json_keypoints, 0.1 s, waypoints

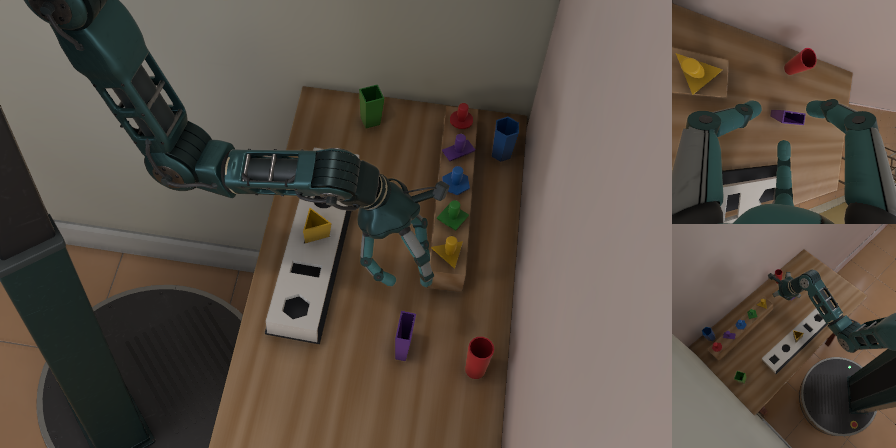R 394 -382 940, 10 -56 -82, -87 -45 20, 61, tips 0 -39 153, 34 19 153, -33 19 152. Base. Camera -133 -988 2247, 30 47 -83, 85 -53 0
{"arm": {"points": [382.5, -314.1, 1038.3, 429.8, -363.3, 931.6, 359.2, -399.7, 947.9], "thumb": [0.0, -39.1, 152.7], "index": [33.6, 19.4, 152.6], "middle": [-33.4, 19.3, 152.3]}, "base": [0.0, 0.0, 0.000]}

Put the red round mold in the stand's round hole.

{"arm": {"points": [400.3, -373.9, 1015.1, 450.0, -437.4, 917.5, 383.2, -475.9, 942.0], "thumb": [0.0, -39.2, 152.7], "index": [32.9, 19.2, 152.6], "middle": [-32.7, 19.1, 152.3]}, "base": [0.6, 0.0, -0.001]}
